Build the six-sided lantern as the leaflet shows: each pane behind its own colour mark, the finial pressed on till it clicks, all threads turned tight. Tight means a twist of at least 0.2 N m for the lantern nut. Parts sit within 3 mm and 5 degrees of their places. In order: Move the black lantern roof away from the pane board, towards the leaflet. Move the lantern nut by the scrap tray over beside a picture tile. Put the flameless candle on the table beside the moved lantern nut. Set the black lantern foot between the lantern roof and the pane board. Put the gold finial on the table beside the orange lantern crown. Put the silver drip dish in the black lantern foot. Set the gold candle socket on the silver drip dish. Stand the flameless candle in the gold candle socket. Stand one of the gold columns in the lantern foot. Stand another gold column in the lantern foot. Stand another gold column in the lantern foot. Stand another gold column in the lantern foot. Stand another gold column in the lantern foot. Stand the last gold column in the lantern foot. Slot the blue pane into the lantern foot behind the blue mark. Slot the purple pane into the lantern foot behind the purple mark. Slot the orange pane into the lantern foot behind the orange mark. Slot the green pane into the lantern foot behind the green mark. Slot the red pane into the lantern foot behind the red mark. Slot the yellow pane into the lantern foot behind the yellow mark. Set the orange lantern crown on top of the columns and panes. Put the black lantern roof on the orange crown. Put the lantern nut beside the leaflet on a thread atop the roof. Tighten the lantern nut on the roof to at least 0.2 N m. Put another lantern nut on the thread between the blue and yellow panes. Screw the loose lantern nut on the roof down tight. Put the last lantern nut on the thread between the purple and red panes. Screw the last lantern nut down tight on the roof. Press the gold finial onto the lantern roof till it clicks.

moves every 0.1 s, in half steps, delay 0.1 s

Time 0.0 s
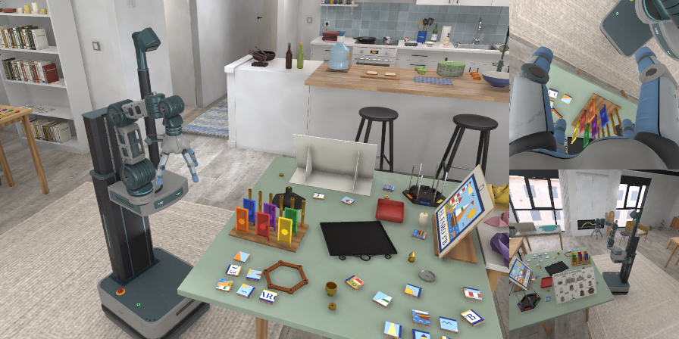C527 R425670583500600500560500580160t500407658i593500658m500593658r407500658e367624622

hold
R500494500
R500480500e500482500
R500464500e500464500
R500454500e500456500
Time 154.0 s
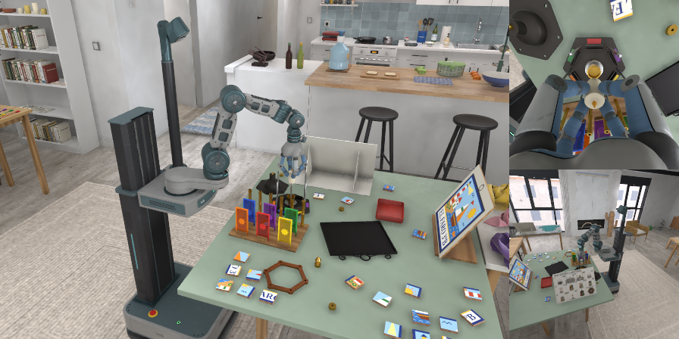C527 R542708646499600499516499401026t500478656i523500657m500523657r478500657e478613632

R500572500
R499558498
R500542500
R500522500
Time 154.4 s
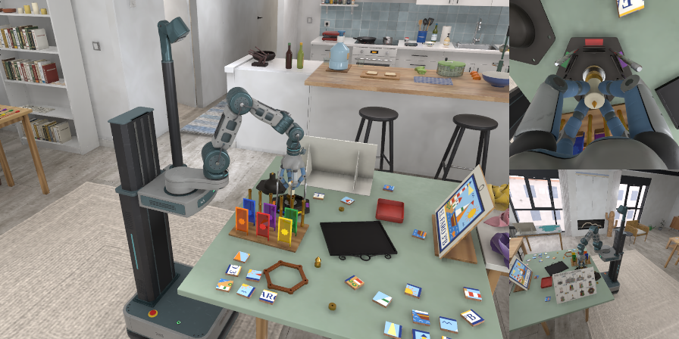C527 R542721645499600499516499401026t500478656i523500657m500523657r478500657e484615633

hold
hold
hold
R500500500
R500504500
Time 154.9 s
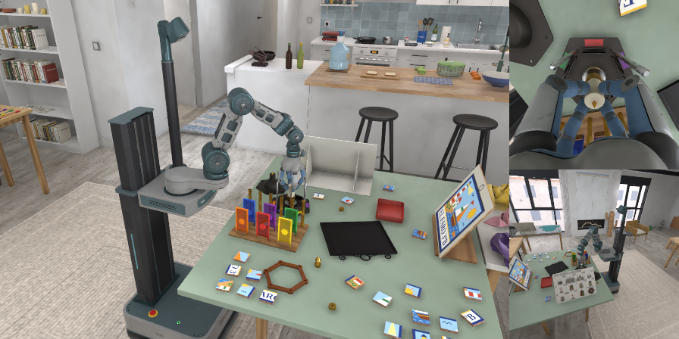C527 R542722646500600499516499401026t500478656i523500657m500523657r478500657e484615633

R500508500
R500512500
R498512499
R498512499
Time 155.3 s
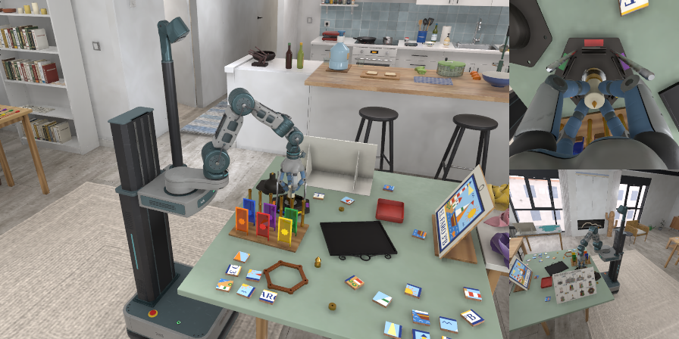C527 R542724646500600499516499401026t500478656i523500657m500523657r478500657e485616633

R500510500
R500510500
R500510500
hold
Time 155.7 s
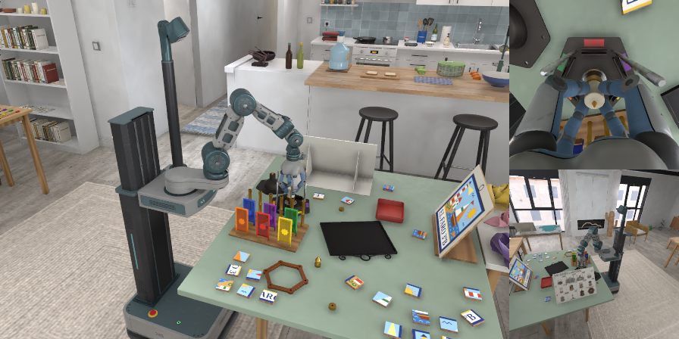C527 R541727645500600499516499401026t500478656i523500657m500523657r478500657e487616634

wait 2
Rt500506498i488500495m500488495r512500495
Rt500502500i496500499m500497499r504500499
Rt500499500i501500500m500501500r499500500
Rt500497500i503500500m500503500r497500500
Rt500495499i505500499m500504499r495500499
Rt500496500
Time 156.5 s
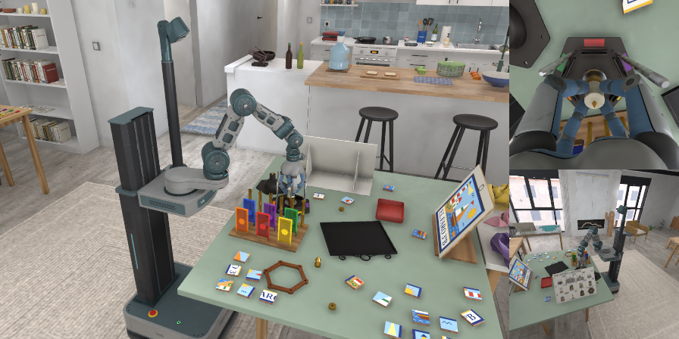C527 R541727645500600499516499401033t500474656i526500657m500526657r475500657e487616634

Ri503500500m500503500r496500500
Rt500498501i502500501m500503501
R500494500t500498501r498500501
R500474500i501500501
R500448500502500499500i501500500
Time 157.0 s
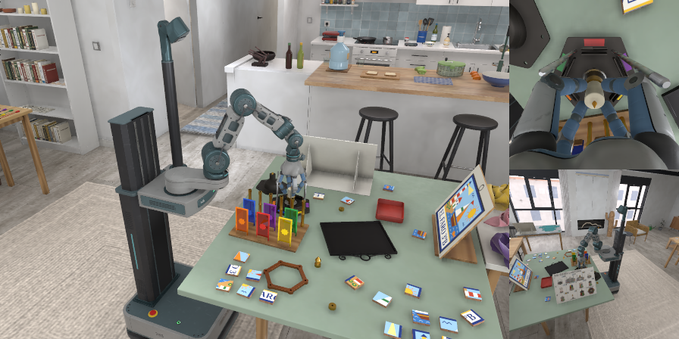C527 R541726645500600499516499401040t500471657i530500657m500529657r471500657e485616633

R500420500t500499500r499500500
R499404498t500505500i495500500m500496500r506500500
R492402494i495500500
R480412487t500505500i495500500m500495500
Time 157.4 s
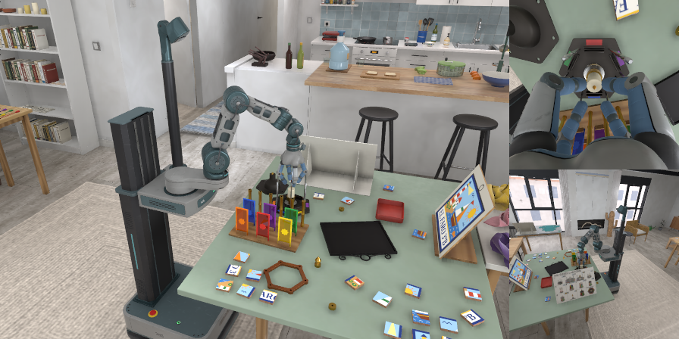C527 R541708645501600500516500401036t500473657i528500658m500528657r473500658e476612631

R460438472t500502499i497500499m500498499r503500499
R442466459t500505498i492500497m500492497r509500496e435488465
R426496449t500502499i497500499m500497499r504500498
R416514444t500504498i493500497m500493497r507500497
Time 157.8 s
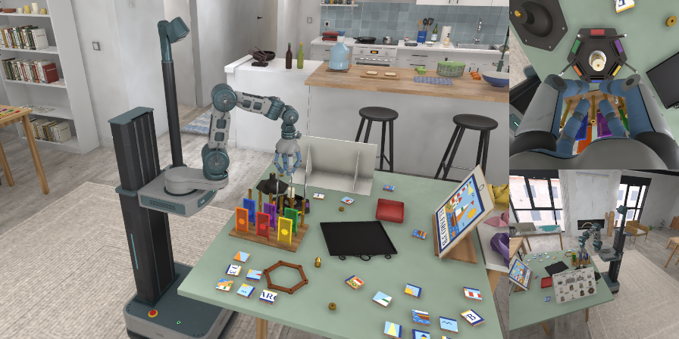C527 R531697639501600500516500401025t500478656i522500656m500522656r480500656e462609625

R414524442t500506498i490500496m500490496r510500496
R416524444t500506498i491500496m500491496r509500496
R421524446i495500498m500495498r505500498
R430524454t500493503i510500505m500510505r489500505
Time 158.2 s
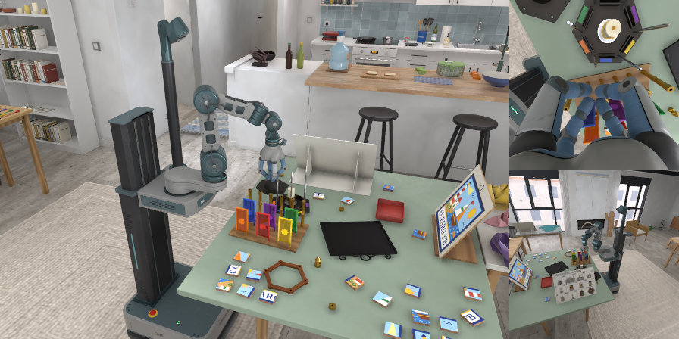C527 R513702627501600500516500401010t500484654i513500652m500513652r489500652e445609618

R453528470m500510505
R477528486r490500504
R494518495
R498506499
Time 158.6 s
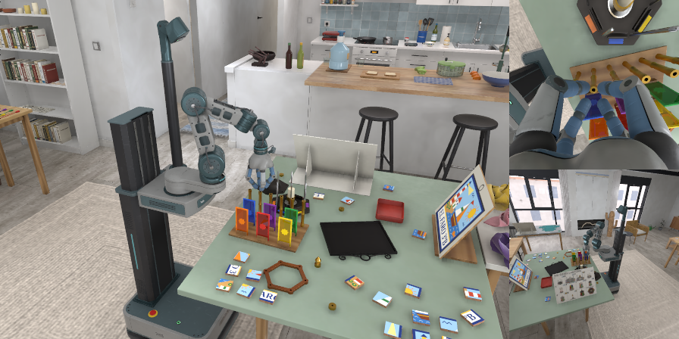C527 R505708621500600500516500401027t500477657i523500657m500522657r478500657e440610616

hold
R500500500
R502504499
R500518500
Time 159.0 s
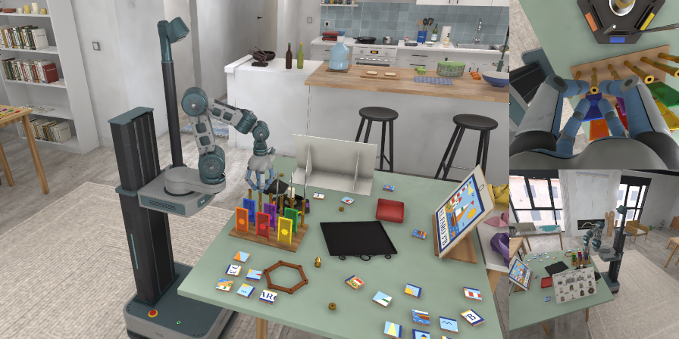C527 R505708621500600500516500401027t500476657i523500658m500523657r477500657e441610616

R498534501
R498538501
R500532500e522496489
R500518500e512498486
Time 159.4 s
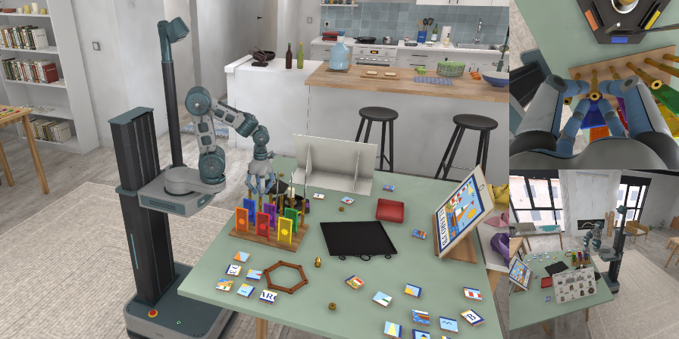C527 R505715621500600500516500401027t500476657i523500658m500523657r477500657e446609616

Re502500493
hold
hold
Rt500504500i495500500m500496500r504500500
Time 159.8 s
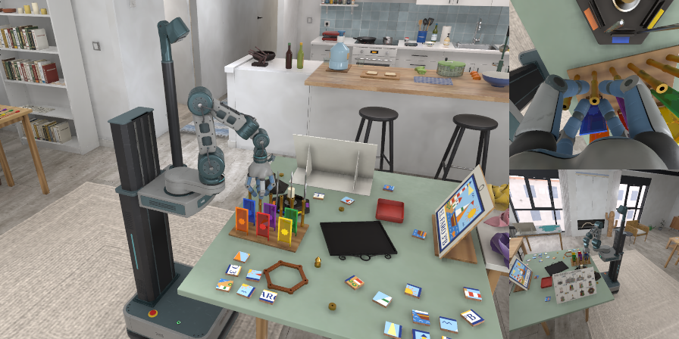C527 R505716621500600500516500401027t500476657i523500658m500523657r477500657e446609615

hold
Rt500504500i494500499m500496500r504500500
Rt500504500i494500499m500496500r504500500
Rt500504500i495500500m500496500r504500500
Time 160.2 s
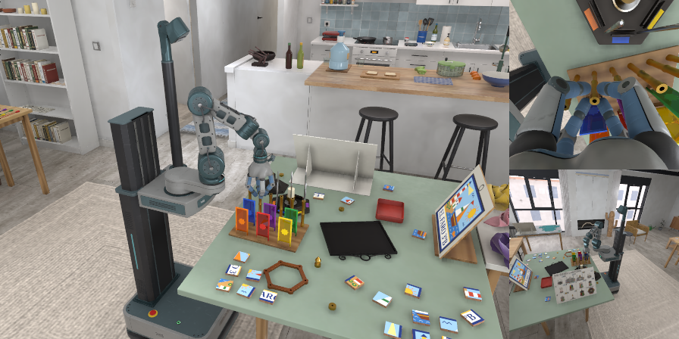C527 R505716621500600500516500401019t500481657i518500657m500519657r481500657e446609615

Rt500504500i496500500m500496500r504500500
Rt500504500i496500500m500496500r505500500
Rt500505500i501500500m500498500r499500500
Rt500503498i494500497m500494497r506500497
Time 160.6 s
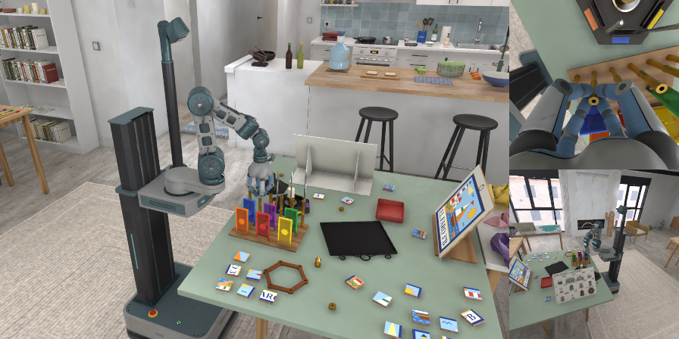C527 R505716621500600500516500401012t500485658i515500658m500516658r484500658e446609615

Rt500508495i485500492m500486492r515500492
Rt500512492i477500487m500478487r522500487
Rt500513493i478500487m500478487r522500487
Rt500512493
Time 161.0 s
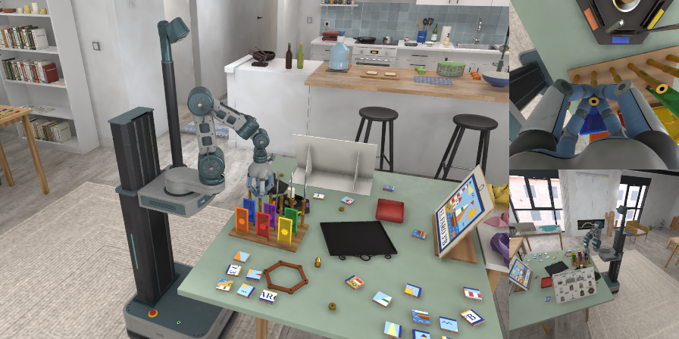C527 R505716621500600500516500401009t500487656i513500657m500514657r485500657e446609615

R500498500
R500492500e495498491
R500470500e483500478
R502446499e471502473
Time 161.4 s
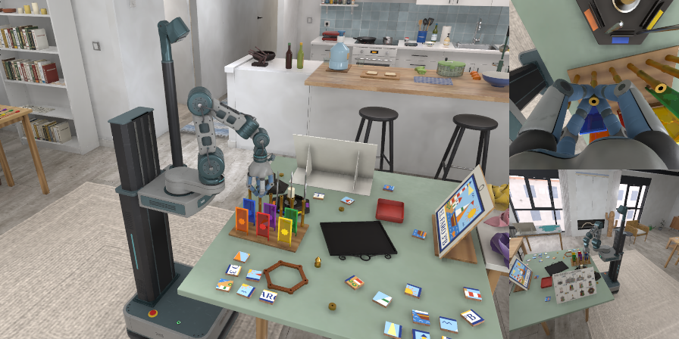C527 R505714621500600500516500401009t500487656i513500657m500514657r485500657e444609613

R510420505e470504482
R520404513e479502494
R533400519
R543406527
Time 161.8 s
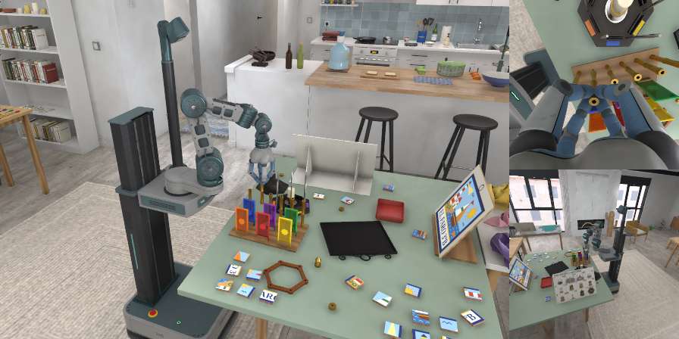C527 R509695624501600500516500401009t500487656i513500657m500514657r485500657e440610611

R555412531
R563420537
R571432543
R581448549
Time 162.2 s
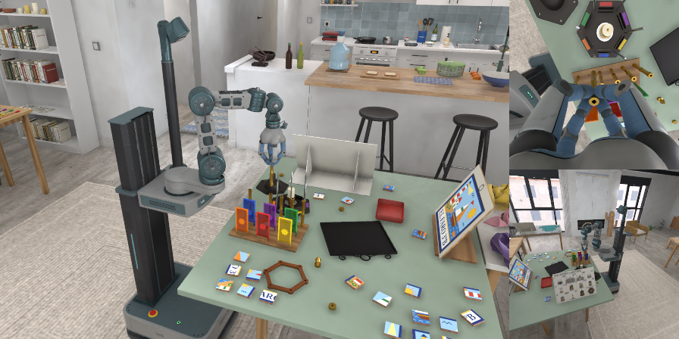C527 R521677631500600500516500401009t500487656i513500657m500514657r485500657e451609616

R589466553
R594482555
R594494555
R594500555
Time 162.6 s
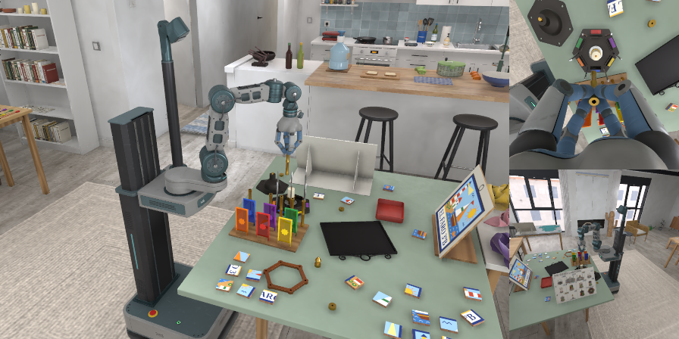C527 R541672642499600500516500401009t500487656i513500657m500514657r485500657e471611626

R589502553
R581504547e577532556
R556510533e553524545
R532514522e531516520
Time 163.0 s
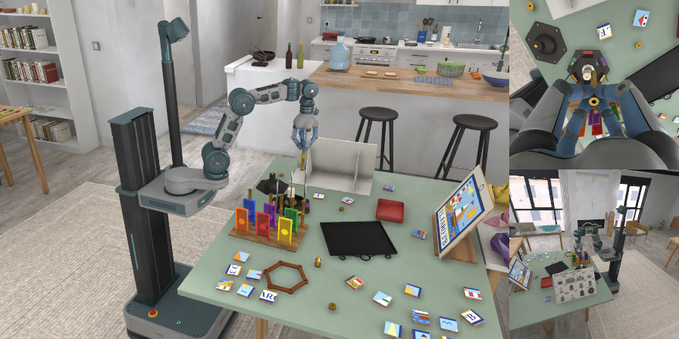C527 R557673652499600500516500401009t500487656i513500657m500514657r485500657e487617636

R514510506e513506502
Re502502499
R501500502
hold
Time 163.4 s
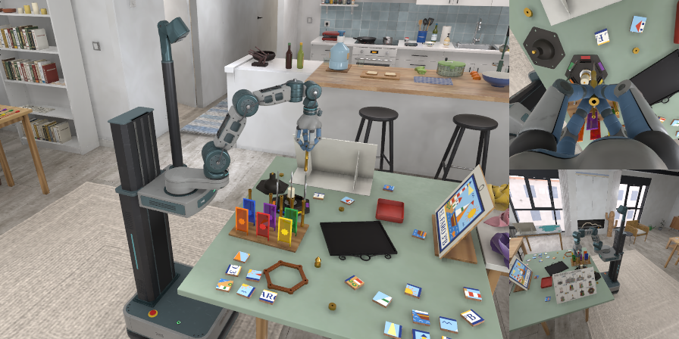C527 R559675653500600500516500401009t500487656i513500657m500514657r485500657e489618636

hold
hold
R501502498
R501506496
R501510496
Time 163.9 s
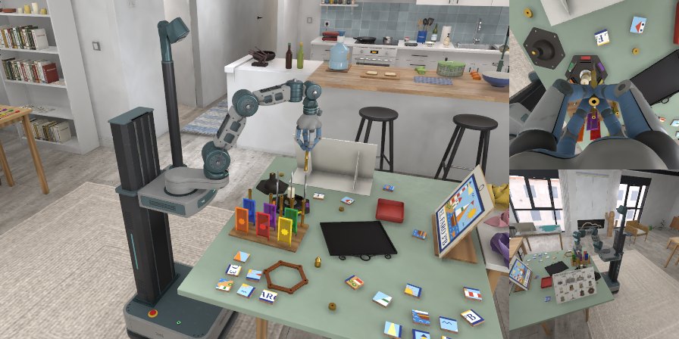C527 R559675653500600500516500401009t500487656i513500657m500514657r485500657e489618636

R501510498
R500510500
R496510501
R494508500
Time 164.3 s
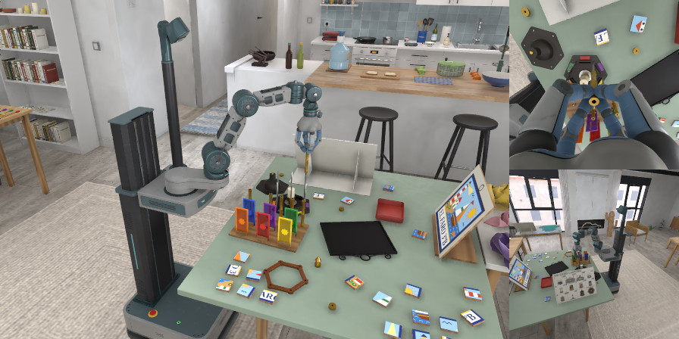C527 R559677653500600500516500401008t500487656i513500657m500514657r485500657e489618636

R491506498t500511494i479501487m500478487r521501487
R491506498
R494508500498500501500
R498508501
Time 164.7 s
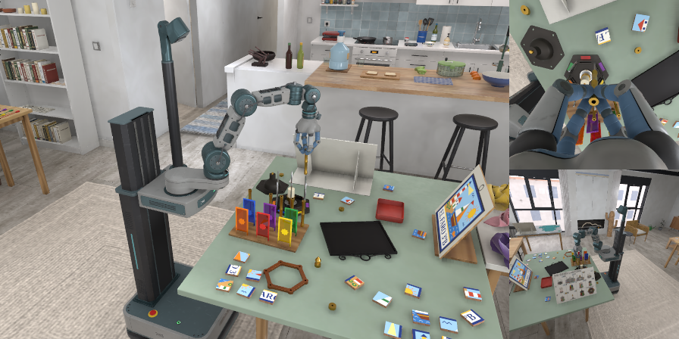C527 R557679652500600500516500401008t500487656i513500657m500514657r485500657e487617636

R501510502498500501500
R500508500
hold
hold
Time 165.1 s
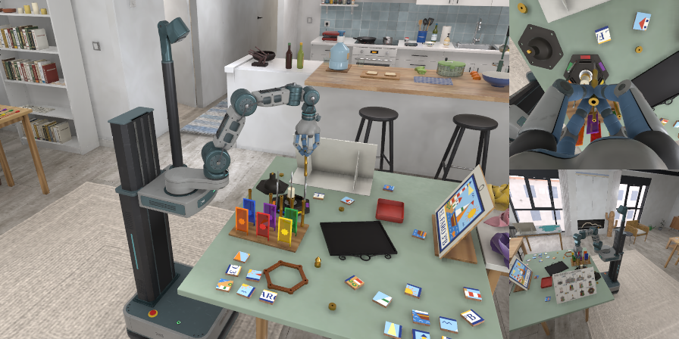C527 R557681653500600499516499401008t500487656i513500657m500514657r485500657e487617636

hold
R504506501
R509518502498500501500i479501487r522501487
R507536502i479501487r521501487
R502554501i479501487r521501487
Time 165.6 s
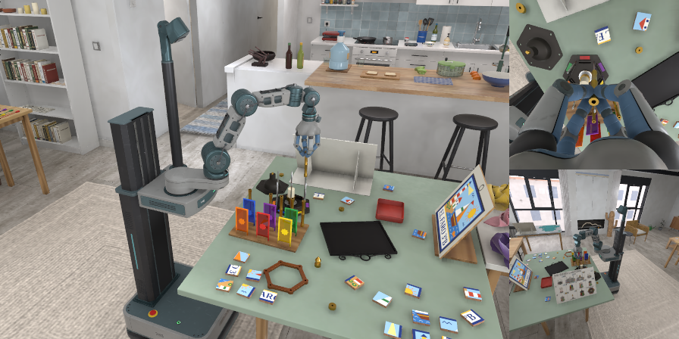C527 R559684653500600498516498401008t500487656i513500657m500514657r485500657e489618637

R500574500i479501487r521501487
R500590500i479501487r521501487
R500598500i479501487r521501487
R500594500i479501487r521501487
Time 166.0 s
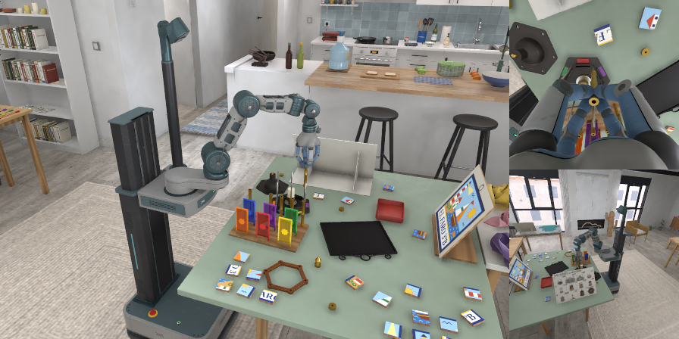C527 R559701653499600498516498401008t500487656i513500657m500514657r485500657e492620637

R500574500i479501487r521501487e517516495
R500550500i479501487m500478486r521501487
R499524498i479501487r521501487
Ri479501487r521501487
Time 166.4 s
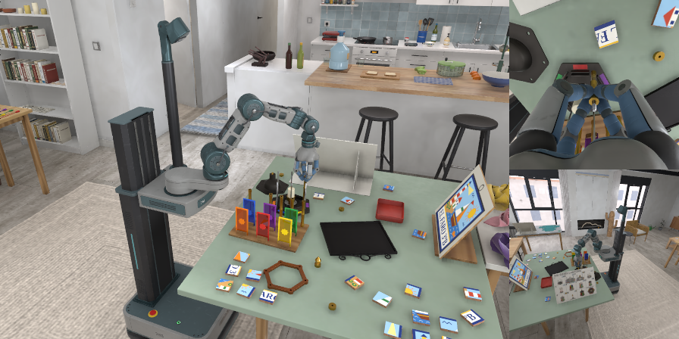C527 R559715653499600498516498401008t500487656i513500657m500514657r485500657e495623636

R500500500i479501487r521501487
Ri479501487r521501487
Ri479501487r521501487
Ri479501487r521501487
Rt500505497i489501494m500489494r511501494
Rt500501500i499500500m500501500r499500500
Rt500498500i502500500m500502500r498500500
Rt500496500i504500500m500504500r496500500
Rt500492500i509500500m500506500r494500500
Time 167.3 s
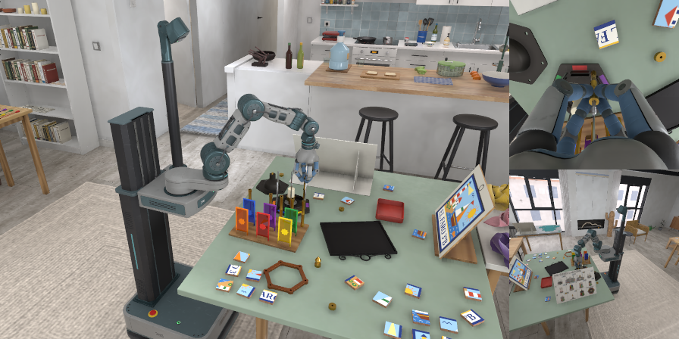C527 R559715653500600498516498401013t500485657i515500657m500517657r483500657e495623636

Rt500493501i509500500m500507500r493500500
Ri506500500m500505500r496500500
hold
R500486500502500499500
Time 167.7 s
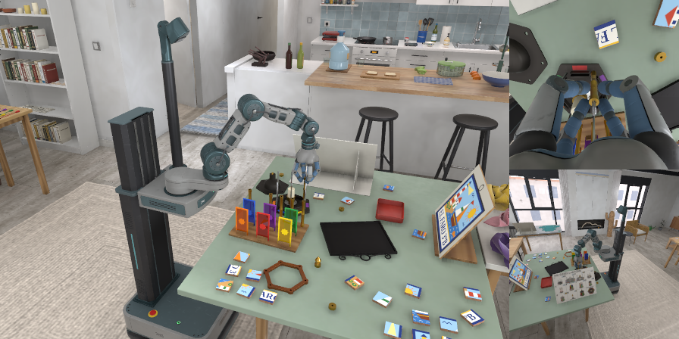C527 R559716653500600498516498401027t500477657i523500657m500523657r477500657e495623636

R500464500504500499500
R499436498504500499500
R499412498t500499500
R491408492
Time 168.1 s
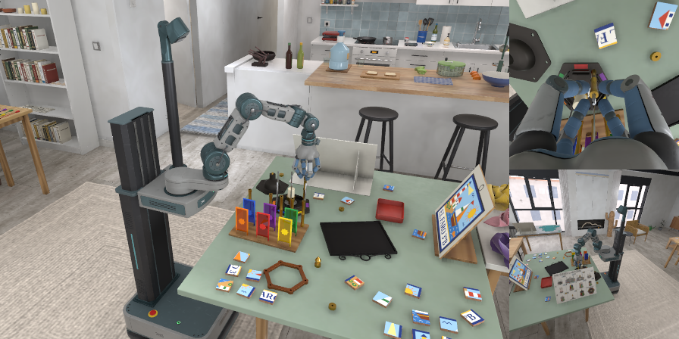C527 R559706653500600500516500401027t500477657i523500657m500524657r477500657e491620635

R478418482
R461444466
R443474450
R432500439
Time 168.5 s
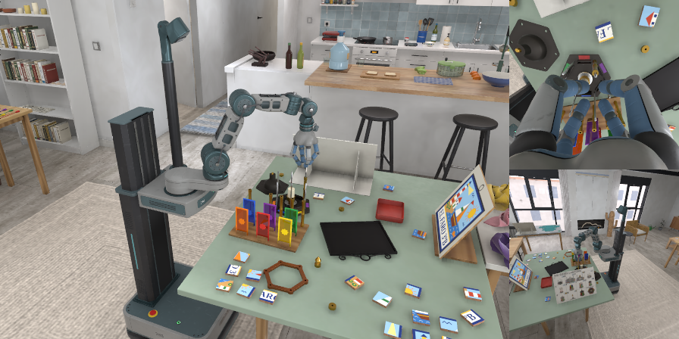C527 R553691648501600500516500401028t500476657i524500657m500524657r477500657e481614630

R424516435
R422524434
R421524432
R421524432
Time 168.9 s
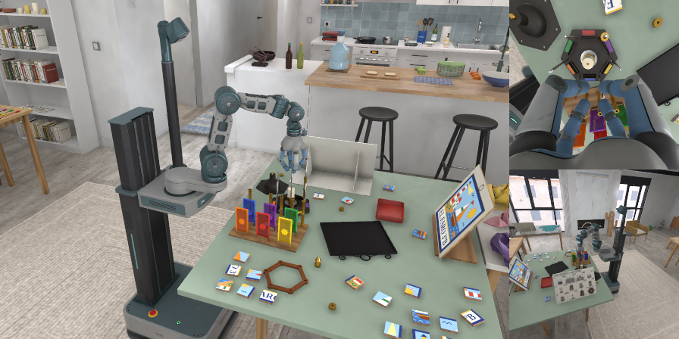C527 R537695634501600500516500401028t500476657i524500657m500524657r477500657e465610620

R422526434
R429528438e440496461
R438534446
R455538461
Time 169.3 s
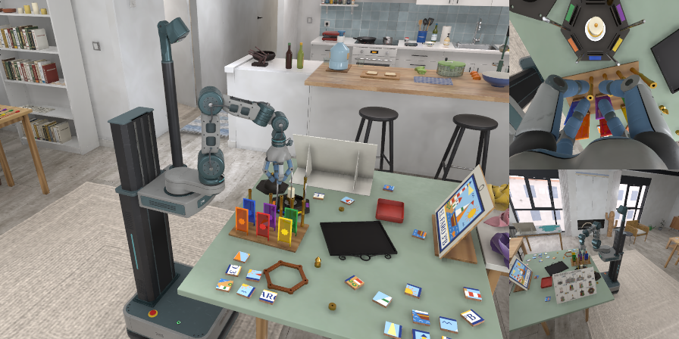C527 R521700620501600500516500401028t500476657i524500657m500524657r477500657e452609613

R478542482
R494532493
R499516496
hold
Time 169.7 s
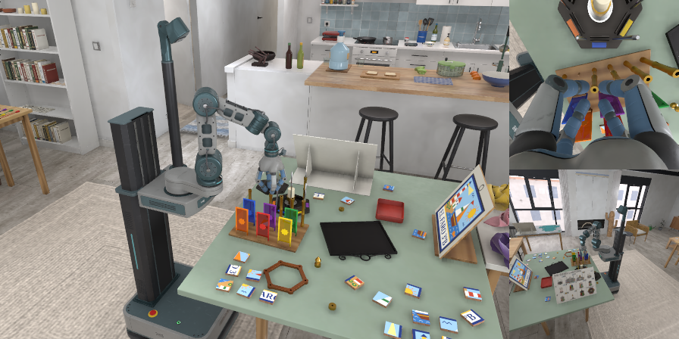C527 R516708616500600500516500401028t500476657i524500657m500524657r477500657e452609612

hold
hold
R500516500
R500534500
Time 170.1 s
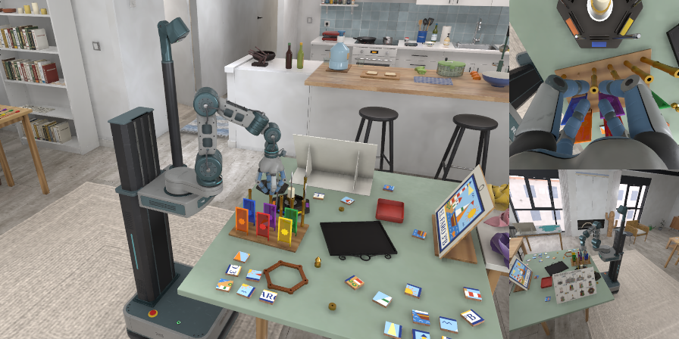C527 R516708616500600500516500401028t500476657i524500657m500524657r477500657e453609612

R501540502
R501534502
R498518501
R499506498
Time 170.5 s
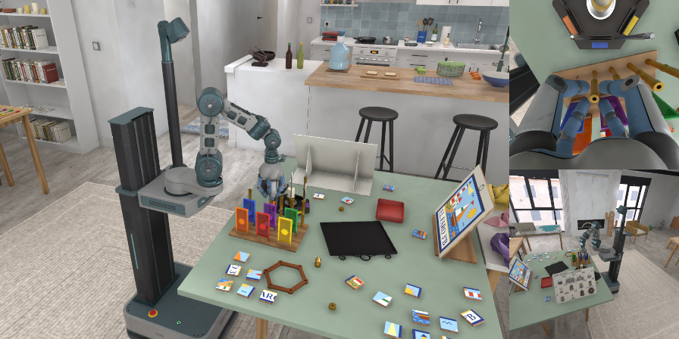C527 R516716616500600500516500401028t500476657i524500657m500524657r477500657e457609612

hold
R500500500
Rt500505500i496500500m500496500r504500500
hold
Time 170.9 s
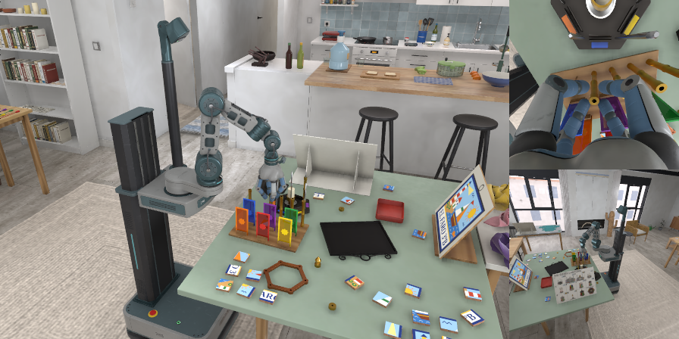C527 R516716616500600500516500401026t500477657i523500657m500523657r478500657e457609612

Rt500505500i496500500r504500500
Rt500505500i496500500m500496500r504500500
Rt500505500i496500500m500496500r504500500
Rt500505500i496500500m500496500r504500500
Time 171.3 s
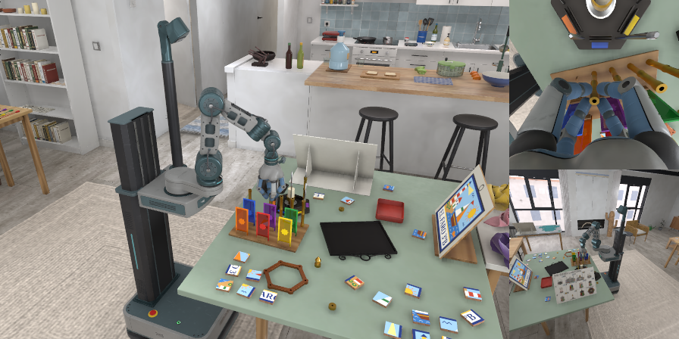C527 R516716616500600500516500401015t500484657i518500657m500518657r483500657e457609612

Rt500505500i495500500m500496500r504500500
Rt500500499i495500500m500501500r504500500
Rt500503498i496500498m500495498r504500498
Rt500509495i488500493m500486493r512500493
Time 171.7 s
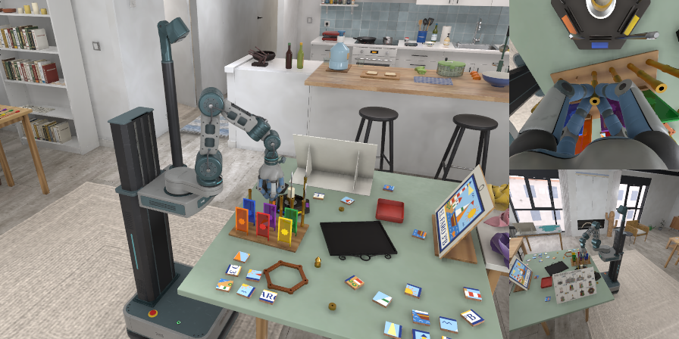C527 R516716616500600500516500401012t500486657i515500658m500517658r485500658e457609612

Rt500514493i481500488m500479488r520500488
Rt500515492i479500487m500478487r521500487
Rt500514492
R500498500
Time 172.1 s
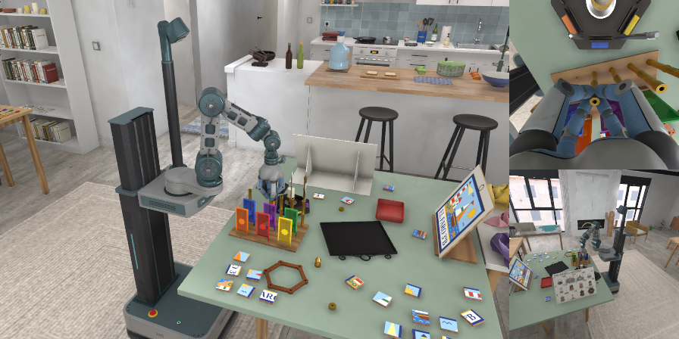C527 R516716616500600500516500401008t500488657i514500657m500515657r486500657e457609612

R500494500
R500474500
R501452502
R504426507
